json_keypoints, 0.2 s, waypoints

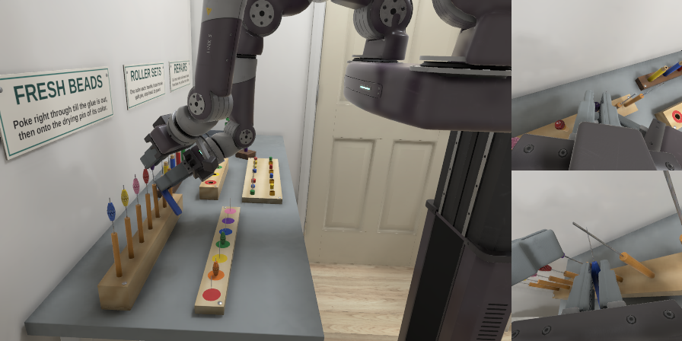R 551 -44 127, 75 47 -46, 17 -81 -56, 13. L 568 -28 192, 66 -40 -64, -49 -87 3, 11. Base. Camera 323 651 421, 2 -94 -34, -100 -3 3
{"right": {"points": [460.3, -100.4, 182.6, 547.9, -30.6, 136.5, 553.4, -57.3, 118.3]}, "left": {"points": [488.6, 19.7, 268.7, 560.2, -41.7, 192.9, 575.6, -14.6, 191.9]}, "base": [0.0, 0.0, 0.000]}

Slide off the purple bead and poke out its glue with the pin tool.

{"right": {"points": [462.7, -99.0, 182.6, 551.4, -34.4, 133.0, 554.8, -50.7, 121.9]}, "left": {"points": [489.5, 20.6, 287.2, 564.0, -36.5, 211.7, 574.0, -18.8, 211.1]}, "base": [0.1, -0.2, 0.000]}
